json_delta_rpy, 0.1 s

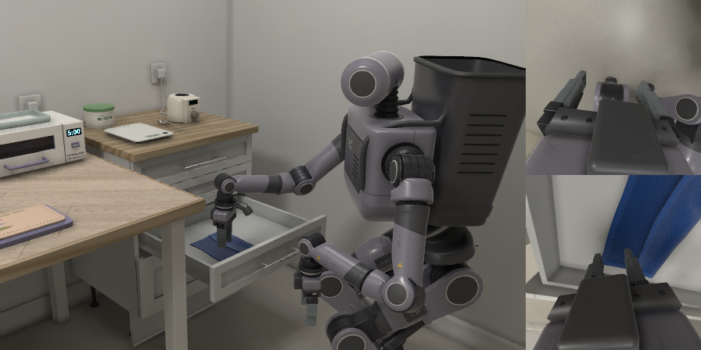R 527 -161 508, 1 0 -100, -33 -94 0, 40. L 278 179 454, 0 0 -100, 0 -100 0, 94. Camera 484 1511 1324, -5 -94 -33, -100 4 2

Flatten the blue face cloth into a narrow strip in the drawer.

{"right": {"position": {"x": -1.5, "y": 9.4, "z": -0.5}, "rotation": {"roll": 0.0, "pitch": 0.2, "yaw": 4.2}}}
